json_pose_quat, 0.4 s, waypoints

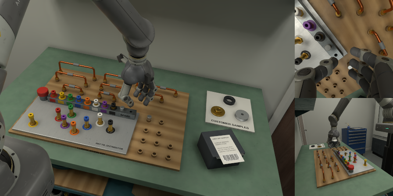R 608 -146 102, 4 -3 -100, 82 -57 6, 26, tips 0 -26 176, 30 23 178, 0 23 178, -30 23 178. Base. Camera -120 -318 758, 75 13 -65, 26 -96 9
{"arm": {"position": [0.608, -0.146, 0.102], "rotation": [0.025, 0.887, 0.462, 0.013], "gripper": 0.026, "thumb": [0.000, -0.026, 0.176], "index": [0.030, 0.023, 0.178], "middle": [0.000, 0.023, 0.178], "ring": [-0.030, 0.023, 0.178]}, "base": [0.000, 0.000, 0.000]}

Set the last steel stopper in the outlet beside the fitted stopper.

{"arm": {"position": [0.601, -0.203, 0.073], "rotation": [0.032, 0.886, 0.462, 0.014]}}
